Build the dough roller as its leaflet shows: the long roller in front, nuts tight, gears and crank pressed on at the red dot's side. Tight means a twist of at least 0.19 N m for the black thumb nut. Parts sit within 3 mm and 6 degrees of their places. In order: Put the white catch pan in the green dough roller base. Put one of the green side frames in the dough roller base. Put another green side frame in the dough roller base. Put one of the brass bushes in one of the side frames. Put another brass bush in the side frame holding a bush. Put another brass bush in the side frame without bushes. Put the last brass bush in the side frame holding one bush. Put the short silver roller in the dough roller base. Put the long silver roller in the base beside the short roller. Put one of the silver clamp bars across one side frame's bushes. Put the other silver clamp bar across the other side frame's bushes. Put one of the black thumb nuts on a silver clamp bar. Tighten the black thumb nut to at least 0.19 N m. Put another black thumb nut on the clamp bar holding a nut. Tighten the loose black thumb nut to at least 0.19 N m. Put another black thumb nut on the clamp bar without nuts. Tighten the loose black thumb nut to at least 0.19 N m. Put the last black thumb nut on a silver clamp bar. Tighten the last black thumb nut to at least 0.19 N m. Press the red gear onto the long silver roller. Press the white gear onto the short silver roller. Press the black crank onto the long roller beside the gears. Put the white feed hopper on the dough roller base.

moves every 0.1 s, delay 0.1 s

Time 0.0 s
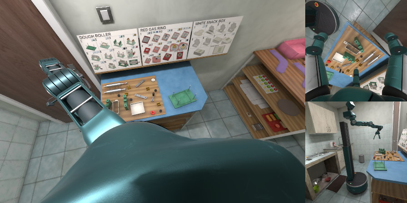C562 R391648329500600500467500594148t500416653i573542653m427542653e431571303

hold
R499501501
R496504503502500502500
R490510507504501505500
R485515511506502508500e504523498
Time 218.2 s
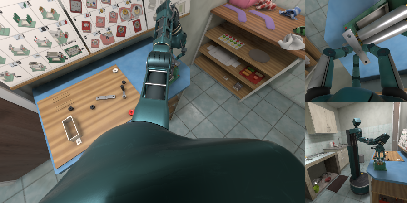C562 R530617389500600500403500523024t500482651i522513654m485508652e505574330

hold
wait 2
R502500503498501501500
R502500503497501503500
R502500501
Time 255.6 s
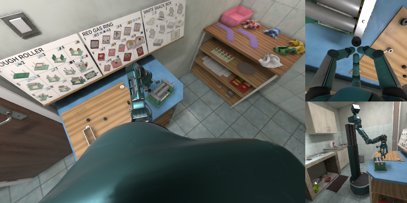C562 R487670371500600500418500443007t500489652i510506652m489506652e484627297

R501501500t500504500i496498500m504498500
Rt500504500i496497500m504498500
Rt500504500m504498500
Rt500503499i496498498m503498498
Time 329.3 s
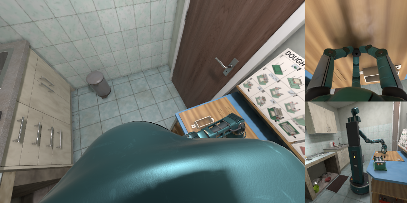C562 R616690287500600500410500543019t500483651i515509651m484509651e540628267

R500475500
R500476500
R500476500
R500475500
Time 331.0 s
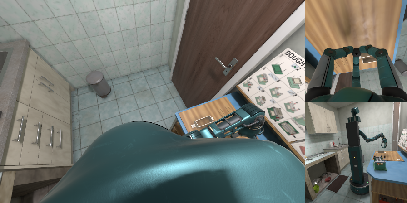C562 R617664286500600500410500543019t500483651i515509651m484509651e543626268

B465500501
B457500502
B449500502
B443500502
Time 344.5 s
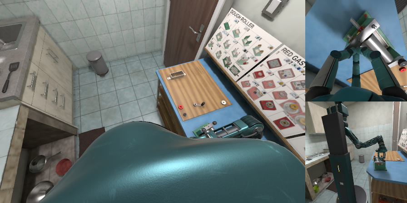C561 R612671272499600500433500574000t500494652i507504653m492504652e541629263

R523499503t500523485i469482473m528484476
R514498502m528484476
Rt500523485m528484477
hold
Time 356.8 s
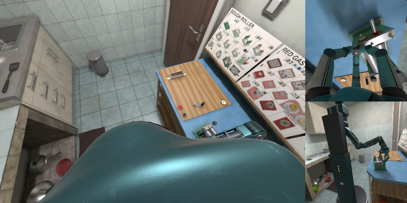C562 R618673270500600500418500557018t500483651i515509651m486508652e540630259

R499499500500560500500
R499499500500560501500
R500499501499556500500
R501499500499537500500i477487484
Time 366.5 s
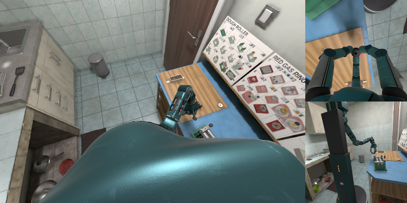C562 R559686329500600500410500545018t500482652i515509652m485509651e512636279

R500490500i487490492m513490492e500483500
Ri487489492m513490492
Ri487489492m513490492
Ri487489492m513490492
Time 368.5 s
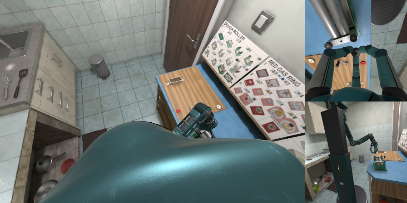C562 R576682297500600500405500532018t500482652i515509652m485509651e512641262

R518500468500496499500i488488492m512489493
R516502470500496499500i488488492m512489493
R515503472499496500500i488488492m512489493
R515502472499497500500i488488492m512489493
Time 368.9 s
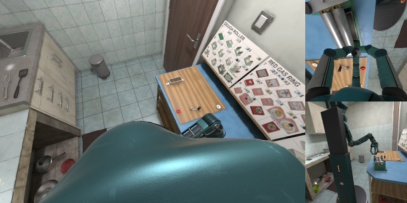C562 R583682284500600500404500526018t500482652i515509652m485509652e512642257

R515502473500497499500i488488492m512489493
R514502473500497499500i488488492m512489493
R514502472500497500500i488488492m512489493
R515502472500497500500i488488492m512489493
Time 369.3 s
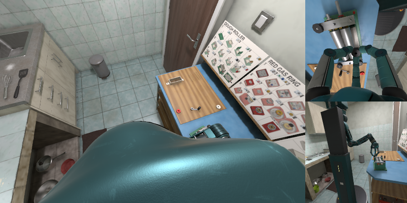C562 R589683273500600500402500522018t500482652i515509652m485509652e512642254

R515502472500496499500i488488492m512489493
R516502471500496499500i488488492m512489492
R513505476500497500500i488488492m512489492
R509510484i488488492m512489492
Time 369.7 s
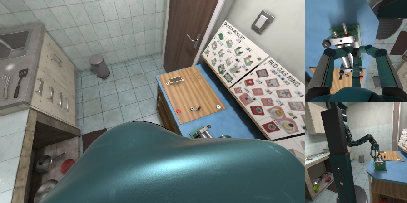C562 R595684261500600500401500517018t500482652i515509652m485509652e515642251

R504510493i488488492m511489493
R501505498i488488492m511489493
R499501500i488488492m511489493
Ri488488492m511489493
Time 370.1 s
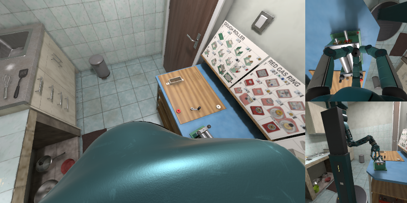C562 R597687258500600500401500516018t500482652i515509652m485509651e516642250

Ri488488492m511489493
Ri488488492m511489493
R500500500500499500500i488488492m511489493
Ri488488492m511489493
Ri488488492m511489493
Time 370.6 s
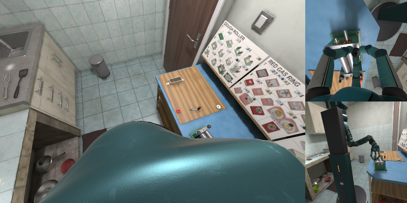C562 R597687258500600500401500515018t500482652i515509652m485509651e516642250

Ri488488492m511489493
Ri488488492m511489493
R500501500i489488492m511489493
R501503501499500500500i489487492m511489493
R501504501i489487492m511489493
R501503501i489487492m511489493
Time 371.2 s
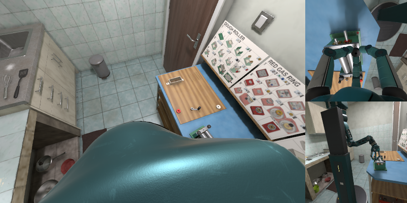C562 R597688259500600499401500515018t500482652i515509652m485509651e516642250

R500503500i489487492m511489493
R500504499i489487492m511489493
R499504499i489487492m511489493
R499504500i489487492m510489493
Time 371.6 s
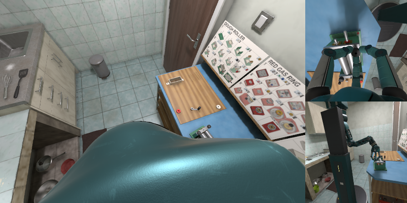C562 R597689258500600499401500515018t500482652i515509652m485509651e516642250

Ri489487492m510489493
R500501500i489487492m510489493
Ri489487492m510489493
Rt500514493i489487492m510489493
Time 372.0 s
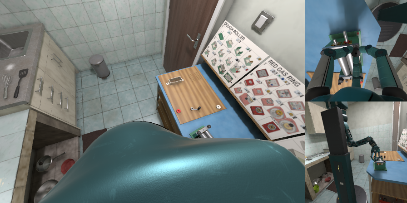C562 R597690259500600499401500515018t500482652i515509652m485509651e515642250

Ri489487492m510489493
R500501500i489487492m510489493
R500504500t500512494i489487492m510488493
R500506500i489487492m510488493
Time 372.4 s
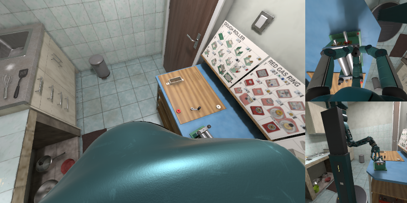C562 R597690259500600499401500515018t500483652i515509652m485509651e515642250

R500506500t500513494i489487493m510488493
R500504500i489487493m510488494
Ri489487493m510488493
Ri489487492m510488493
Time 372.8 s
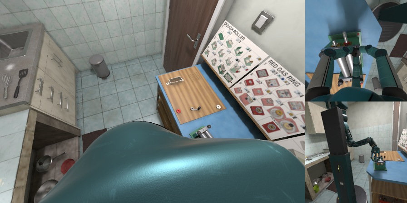C562 R597692259500600499401500515018t500483652i515509652m485509651e515642250

Ri489487492m510488493
Ri489487492m510488493
R499501500500513500500t500521489i481482486m519483487
R499501500500533501500t500524486i477480482m523481483
R500501500500548501500i477480481m523481482
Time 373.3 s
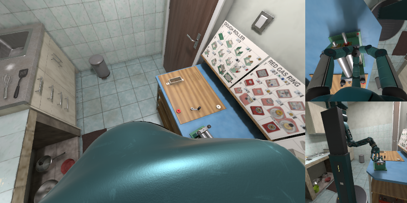C562 R597692259500600500404500527018t500483652i515508651m485509651e516642250

R500501500500553500500i477483482m523483483
R500500500499541499500t500512494i489490493m511491493
R500500499499520500500t500499500i500500501m500500501
R500501499500505501500i501500500m499500500
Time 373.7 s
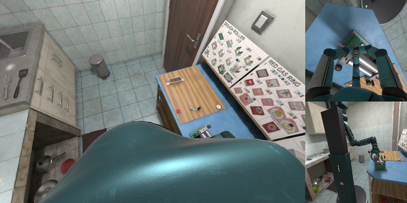C562 R597692259500600499438501578018t500482652i515509651m485509651e522640254

Rt500498500i501501500m499501500
Rt500498500i501501499m499501499
Rt500497500i503501500m498501500
R500500500t500497500i503502500m498501500
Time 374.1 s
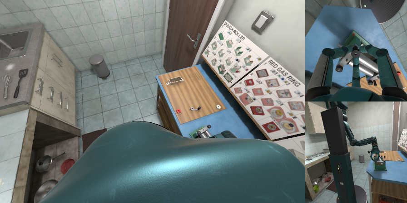C562 R597693258499600500439500579024t500480652i517510651m482510651e524639254

Ri502501500m498501500
hold
Rt500499500i502501500
R500495501500500499500i502501501m499501501
R501488502t500499501i502501501
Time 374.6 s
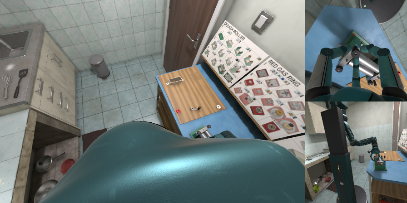C562 R597693258499600500439500579029t500477652i519511651m480511652e523639254

R501486503m499501501
R502490504
R503495506t500505500i496498500m504498500
R504498508t500506500
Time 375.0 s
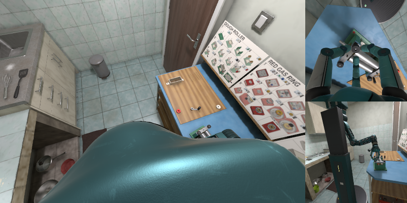C562 R597688260500600500439500579032t500476653i521512652m479512653e524639255

R503499509t500506500i496498500m505497500
R503500509t500506500i496498500m505497500
R503501508t500506500i496498500m505497500
R503502507t500506500i496498500m505497500
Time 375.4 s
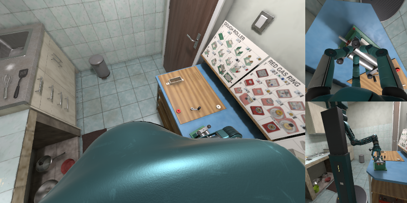C562 R599688263500600500439500579020t500483653i517510652m484509653e526638256

R502503505t500506500i496497500m505497500
R501506503t500506500i496497500m505497500
R500508501t500506500i496497500m505497500
R500507499t500505500i495497500m505497500
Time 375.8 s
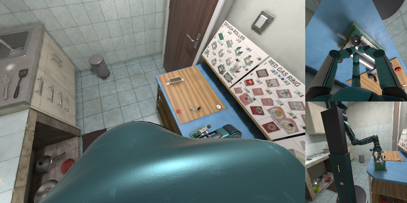C562 R600689265500600500439500579007t500491653i512507653m490506653e527637258

R499505499i495497500m505497500
Ri495497500m505497499
Rt500504498i497498498m505497497
Rt500505497i496498497m506497496
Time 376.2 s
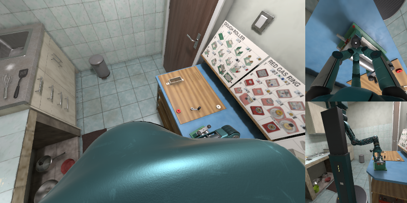C562 R600691265500600500439500579000t500493654i508505654m493504654e527638257

hold
Rt500506497i494497497m508496496
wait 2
R499499496
R500498492t500505497m507496496
R508498487
R515499483t500508496i491495495m511494494
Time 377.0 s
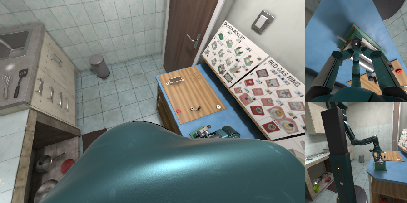C562 R600691264500600500439500579000t500493653i508504653m493504654e526638257

R508500475t500517490i480489486m521488485
R491501471t500525483i472484477m531482474
R476503475t500527482i472484476m532482472
R469504483m531482473
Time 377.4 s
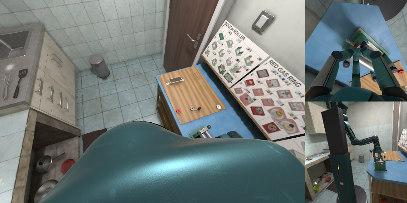C562 R602690256501600500439501579000t500494653i505503651m494503653e526638254

R474501503500499500500t500526483
R480502522
R492503534t500520487i478488483m524486481
R503504534t500514492i486492490m516491489
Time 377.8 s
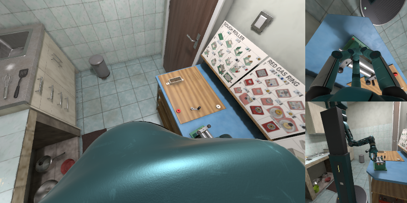C561 R594690256501600500439500579000t500494653i505503652m495503653e520641253

R517502519t500506496i494497496m508495495
R528500504t500503498i498499498m504498497
R531500489t500502498
R527500480t500510493i487493491m515491489
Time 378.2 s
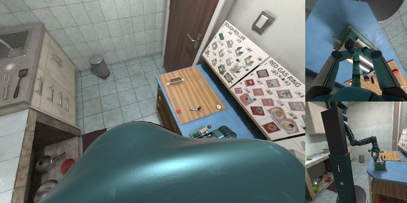C562 R597691264500600500438500579000t500495652i507504652m493504653e524639256

R509500476t500513492i485491490m517490488
R490501473t500522487i477487482m527485479
R475502477t500525484i474485478m530483474
R469503485i474485479
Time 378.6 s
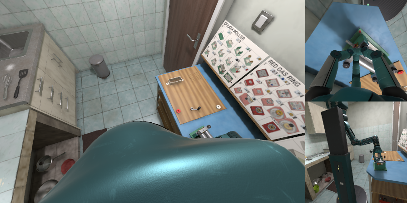C562 R602690256501600500438500579000t500493652i505503650m494504652e526638254

R474502504t500525484m530483475
R482503521
R493503532t500522486i476486481m526485479
R503503533t500516490i483490488m519489486
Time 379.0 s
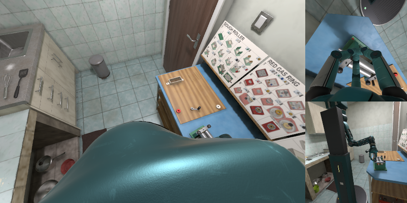C561 R593690256500600500439500579000t500494652i506503651m495503652e520641253

R517502520t500516491
R530501506t500524484i474485478m529483475
R532500491t500524484i473484477m530483474
R528500480
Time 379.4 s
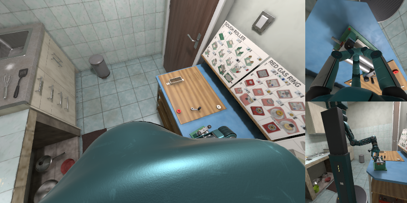C562 R597691264500600500438500579000t500495652i506503651m494503652e525639255

R509500475i473484478m530483474
R489502474t500525484m531482474
R475502478m530483474
R470503486t500519488i480489486m524486482
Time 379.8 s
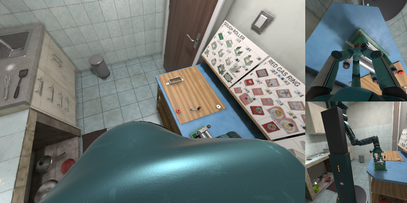C561 R602691257501600500438500579000t500494652i505503650m494503652e526638254

R474502504t500512492i487493491m516491489
R482503521t500506496i495497497m507496495
R493503532t500503498i499500499m503498498
R503503533t500503498
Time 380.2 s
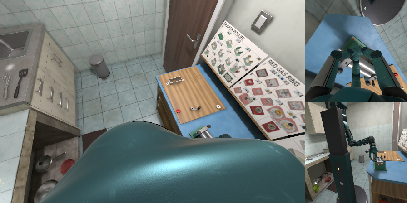C561 R593691256500600500439500579000t500493652i506504651m495503652e519641253

R516502520m504498498
R528500508t500510494i488493492m514492490
R525499501t500517488i478487482m524486480
R515498501t500520485i474485477m528484474
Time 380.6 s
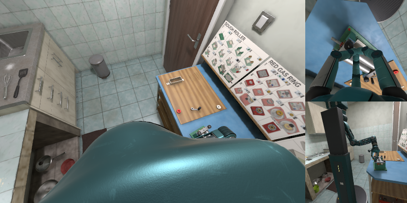C562 R597691264500600500438500579000t500495651i507504651m493504653e524639255

Rt500516489i481489485m521488483
Rt500509494i489494493m513492491
R498499501t500493501i508504503m495503502
Rt500495501i505503503m497502502
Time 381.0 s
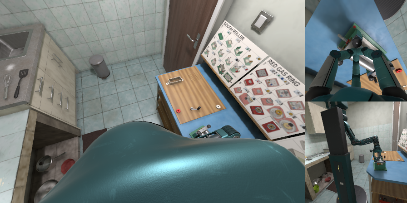C561 R600691265500600500438500579000t500494651i506503650m494503651e526638258

Rt500495501i505503503
Rm500500501
Ri499500501m502499500
Rt500500501i498499500
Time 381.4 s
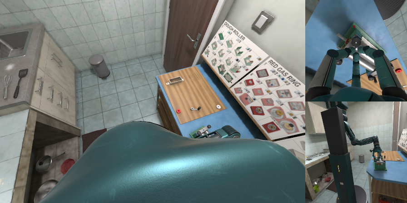C562 R600691265500600500438500579007t500488652i511507653m491505653e526638257

Rt500496501i497498500m503499500
R499501499t500497500i496498499
R498502496t500498500i496498500
R503503491t500499500i498499499m501499499
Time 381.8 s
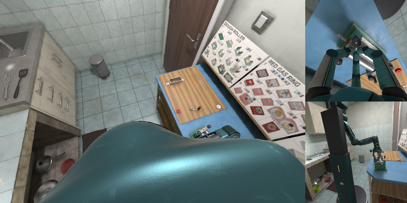C562 R600691265500600500438500579006t500485652i509505653m493504653e527638257

R513502486t500508496i490494493m511493492
R514501480t500516492i480488485m521488484
R502501472t500522487i472484476m528484475
R485501472m528484475
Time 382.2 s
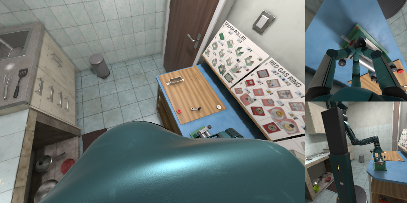C562 R604691260501600500438500579000t500491649i506503651m495503652e529637254

R472503476i474485479m529483476
R469503491t500516490m529483475
R476501512i474485478
R484501522t500514491i476486480m526485478
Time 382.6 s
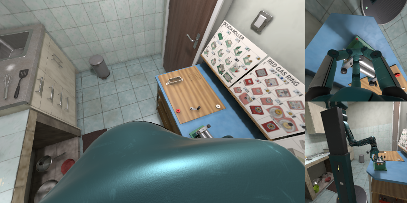C561 R595691254501600500439500579000t500493649i506503651m496502652e519641253

R490500517t500508495i483490487m518489486
R496497506500496501500t500505496i486492489m515491488
R501491500500489501500t500496499i498499495m503498494
R503490498500483500500t500486502i512507500m488507499
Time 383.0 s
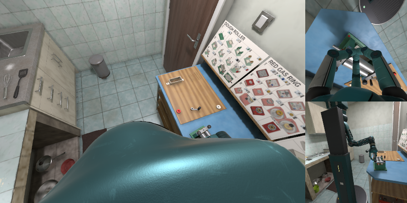C562 R591691258500600500437500578000t500492649i506504651m495503652e517641252

R504493499500480500500t500483504i517510503m481511502
R504498500500480500500
R506500502500480500500m490506502
R506502502500479500500t500499500i503502500m497502500
